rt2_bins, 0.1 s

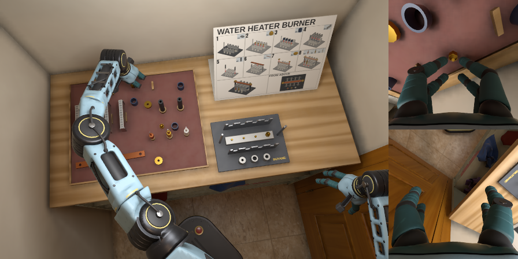R 547 -77 135, 0 0 -100, 0 100 0, 112, tips 19 -66 131, 19 66 131, -19 66 131, -19 -66 131. L 344 729 36, 19 7 -98, -33 94 0, 19, tips 19 18 131, 19 -17 131, -19 -17 131, -19 17 131. Base. Camera 150 175 1077, 21 22 -95, 73 -68 0

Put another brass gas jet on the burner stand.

0 128 128 128 128 128 128 0 128 128 128 128 128 128 128 128 128 128 128 128 128 128 128 128 128 128 212 128 128 128 128 128 128 128 128 128 128 128 128 128 128 128
